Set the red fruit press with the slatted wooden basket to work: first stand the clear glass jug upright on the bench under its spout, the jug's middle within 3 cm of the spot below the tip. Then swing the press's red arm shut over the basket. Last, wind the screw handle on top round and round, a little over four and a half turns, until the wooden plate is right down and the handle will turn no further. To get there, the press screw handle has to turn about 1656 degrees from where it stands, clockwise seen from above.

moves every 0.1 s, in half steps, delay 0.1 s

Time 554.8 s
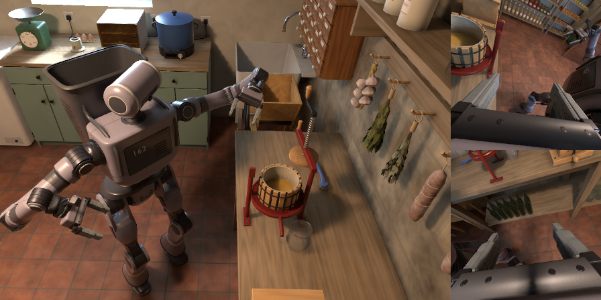C541 R401738428574566508502509400094e314752443 L522705538463552423407471525094e513728622

hold
R500504500 L500504500
R500516500e500516500 L500516500e500516500
R500530500e500530498 L500530500e500528502
R500542500e500542500 L500542500e500542500
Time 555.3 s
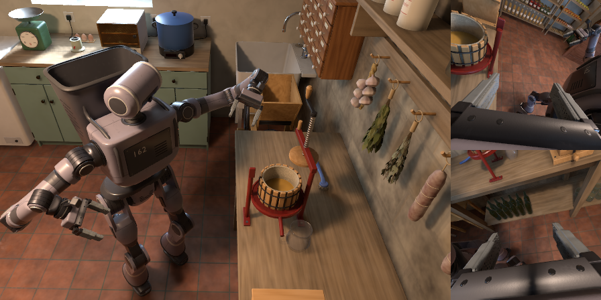C541 R401741428574566508502509400094e314754444 L522708538463552423407471525094e513730622

R500550500e501548504 L500550500e501556494
R500550500e501548506 L500550500e501556494
R500540500e500538502 L500540500e500542500
R500536500e500536498 L500536500e500534502
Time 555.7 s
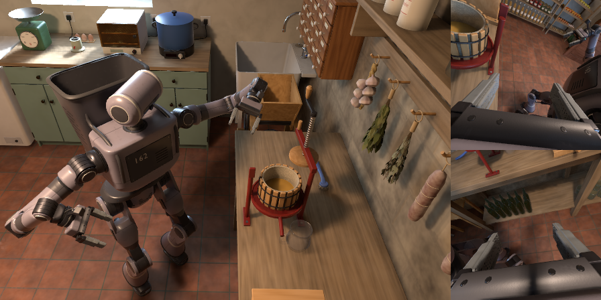C541 R402751428575566508502509400094e314764445 L522719538463552423407471525094e514741621

R500538500e500538498 L500540500e500538500
R500538500e500538498 L500538500e500538500
R500540500e500540500 L500538500e500538500
R500538500e500538500 L500538500e500538500
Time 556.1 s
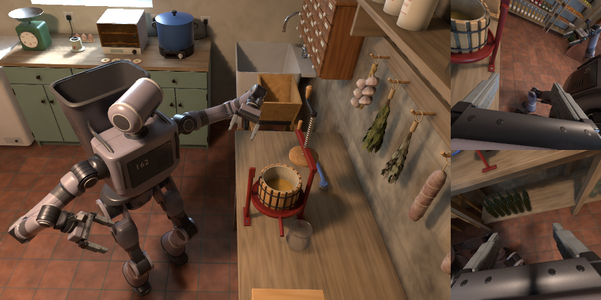C541 R402759428575566508502509400094e314772444 L522727538463552423407471525094e514750621

R500536500e500536498 L500536500e500536502
R500528500e499530494 L500528500e497522505
R500514500e499516494 L500514500e497508505
hold
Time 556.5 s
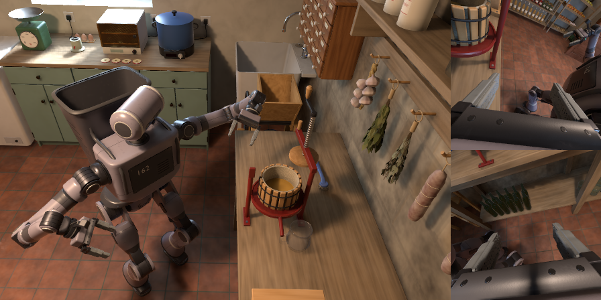C541 R401767428574566508502509400094e314780444 L522734538463552423407471525094e513757622

hold
hold
hold
hold
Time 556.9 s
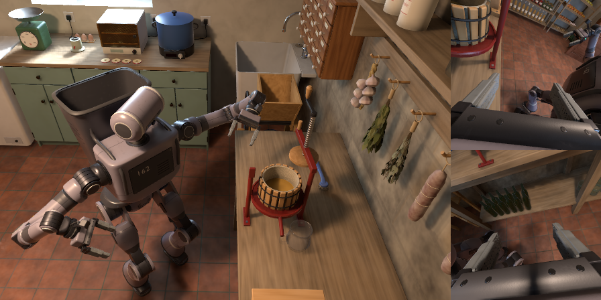C541 R402766428575566508502509400094e314781443 L522734538463552423407471525094e513757622

hold
Le506512491
hold
L499502496500498500460e509514486
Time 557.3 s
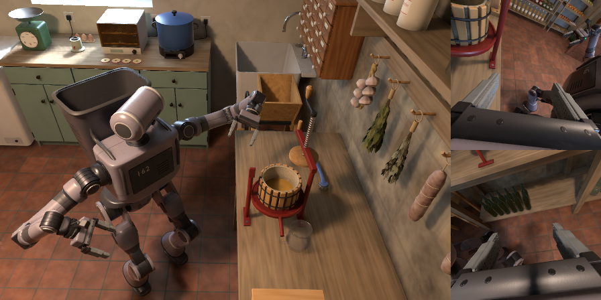C541 R402767428574566508502509400094e314781443 L522734538463552423407471525094e514758621

L494510478498492500460
L491520457494486499460
L485532435493478496500
L481540418493472496500
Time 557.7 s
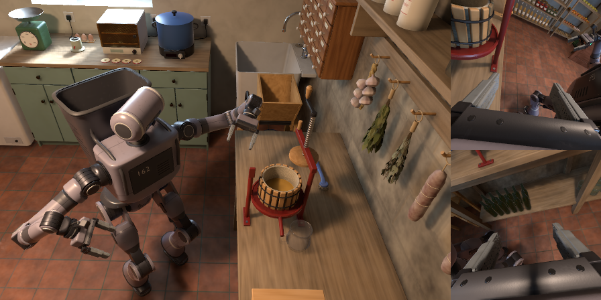C541 R402767428574566508502509400094e314781443 L521737532470551419405473518081e515763618

L481542410491468496481
L481540408491468494500
L482538414491470494500e504474501
L485538419491470494500e519502469
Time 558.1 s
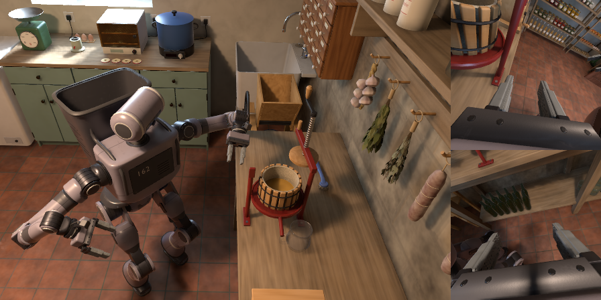C541 R402766428574566508502509400094e314781443 L516747512492547412403477497046e515765618

L485540417491470494500e535538434
L486542415491468492500e538558402
L488538415491466492500
L489536418490464492500
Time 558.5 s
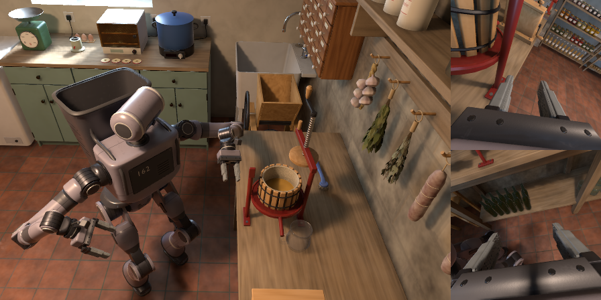C541 R402766428574566508502509400094e314781443 L513755494514541410405481476046e521771605

L496538423492464490500
L501536431494466490500
L503528447495472493500
L503502503500500500500
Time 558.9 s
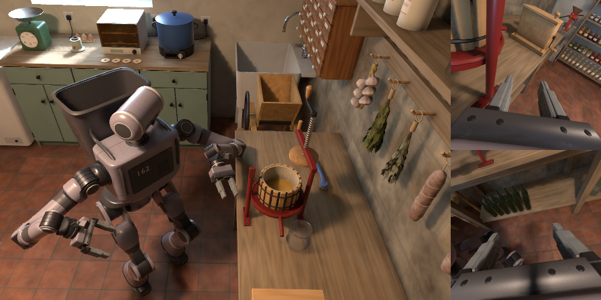C541 R401767427575566508502509400094e314781443 L512761481535535413411484458046e522783581

hold
hold
L502504500
hold
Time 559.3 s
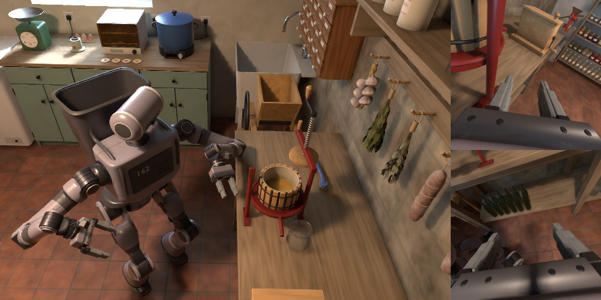C541 R401767427575566508502509400094e314781444 L512761481535535413411485458046e522783581

L502500500500500500500
Le505490505
Le507482508
Le506482510
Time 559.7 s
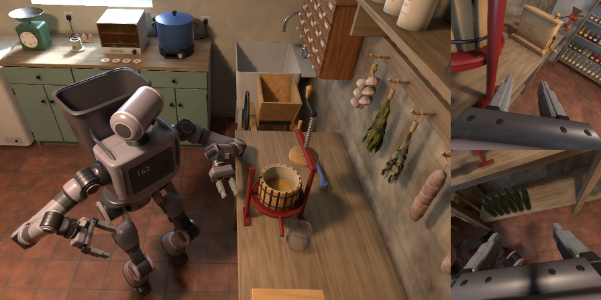C541 R402767428574566508502509400094e314781444 L512762481535535413411484458046e523782581

hold
hold
hold
hold
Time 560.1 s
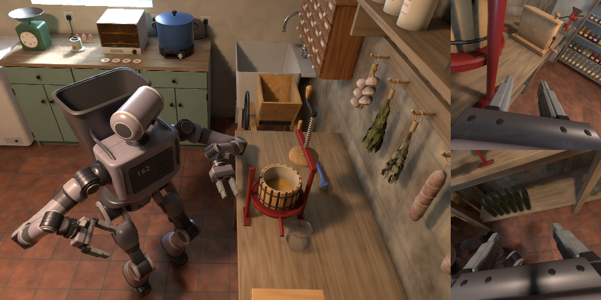C541 R402767428575566508502509400094e314781444 L512761481535535413411485458046e524780582

hold
Le508476510
Le516450520
Le517444526
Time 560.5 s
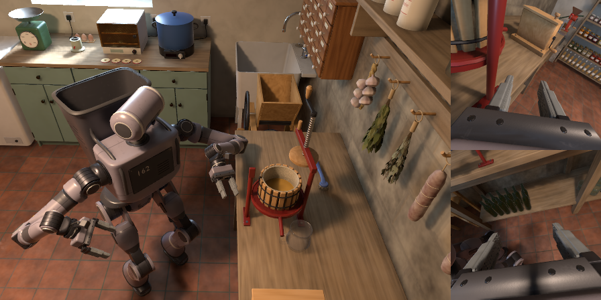C541 R402767428575566508502509400094e314781444 L512761481535535413411485458046e524778583

Le513444523
Le510444519
R500500500 Le507446514
Le505448513
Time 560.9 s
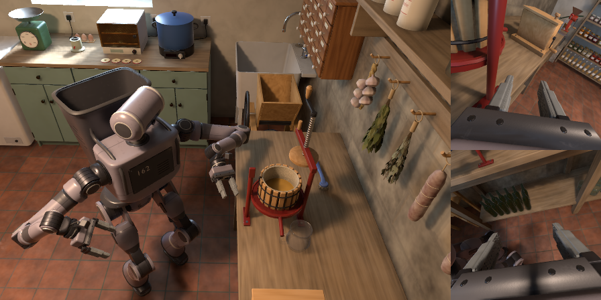C541 R402767428575566508502509400094e314781444 L512761481535535413411485458046e527765588

Le504454511
Le502454511
Le501452506
Re500500498 Le499454506
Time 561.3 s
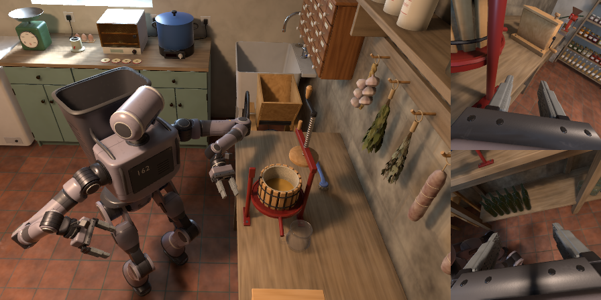C541 R402766428575566508502509400094e314780444 L512761481535535413411484458046e528754590

Le498456508
Le497456505
Le495458503
Le495460503
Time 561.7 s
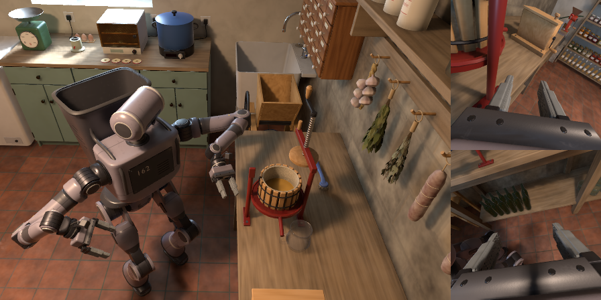C541 R402767428574566508502509400094e314781444 L512761481535535413411484458046e528744592

Le492456498
Le492454500
hold
hold
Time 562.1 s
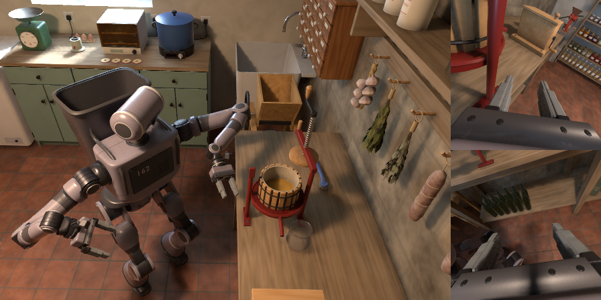C541 R401766428575566508502509400094e314781444 L512761481535535413411484458046e526735592

L500500500
hold
hold
L503508486498492498500e504492470
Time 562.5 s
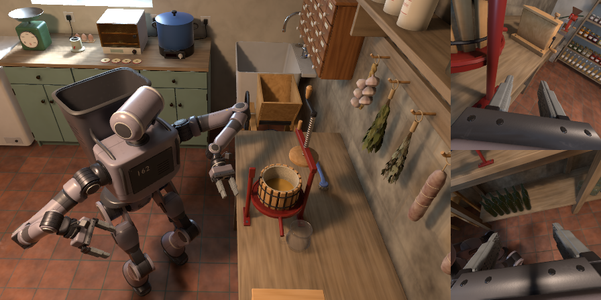C541 R402766428575566508502509400094e314781444 L512761481535535413411484458046e526734592

L506516471497484495500e510492437
L510524455497476493500e510496404
L515530448495470493500e506504387
L522532445494466490500e499510383
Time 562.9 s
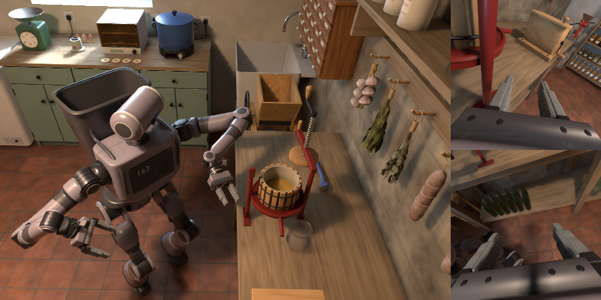C541 R402766428574566508502509400094e314781444 L514765473548532418417487446046e528733579

L528530447494466490500e489514389
L535528450496466491500
L540526455498466489500
L544522458500466490500e473514418
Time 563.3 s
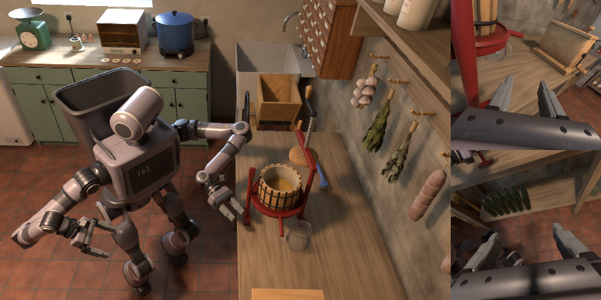C541 R402766428574566508502509400094e314781444 L521772462570525433433490426046e525736555

L548520459500466490500e464494421
L553514462500466490500e457484423
L557508463500466490500e456494429
L561504464502466490500e457508435
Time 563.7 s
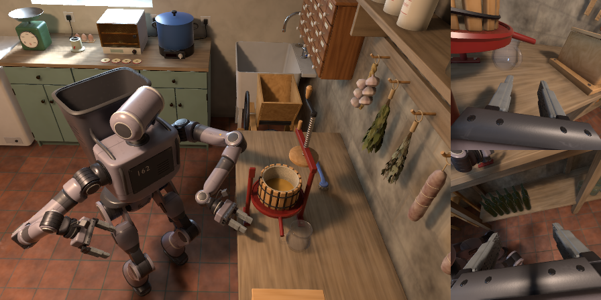C541 R402766428574566508502509400094e314781444 L532776453587518454454494411046e518737537

L562502466504466491500e452512437
L562494470504466493500e451514442
L559488472504470493500
L547490480503478495500
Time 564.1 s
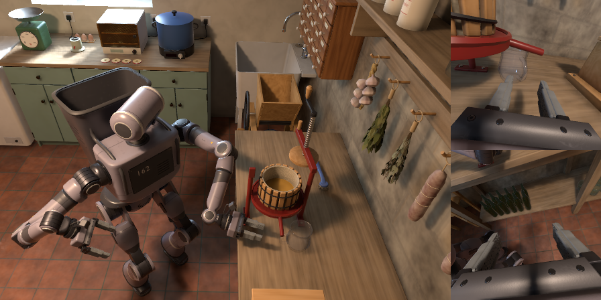C541 R401766428574566508502509400094e314781444 L546775445597512478479498402046e507739523

L531492488503486497500
L515496495502492500500
hold
hold
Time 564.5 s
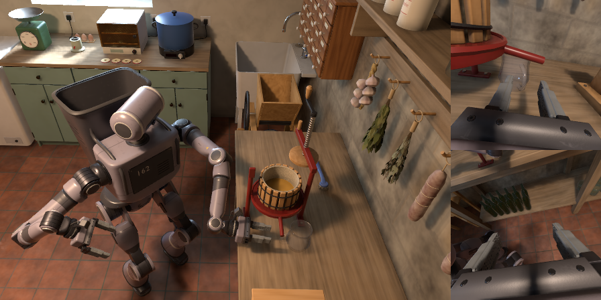C541 R402766428574566508502509400094e314781444 L551774443599510489489500401046e501744517

hold
L518502504500498498510
L535506508501496496500
L547510510501494496500
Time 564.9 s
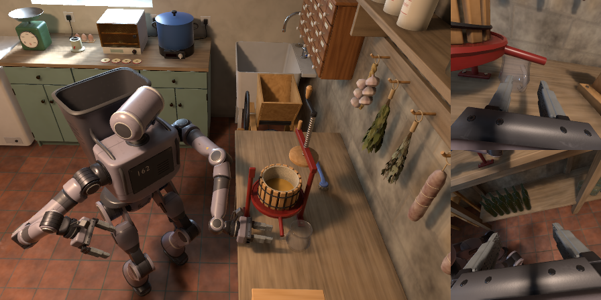C541 R401766428575566508502509400094e314781444 L554774444599510490490500401046e501744517

L551510509501494496500
L546506506
L538504502500498498500
L533502499
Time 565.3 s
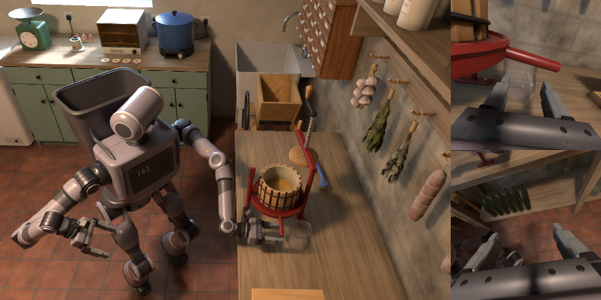C541 R402766428575566508502509400094e314781444 L564776445600507493493501400056e501749517

L527504498
L516502499
hold
hold
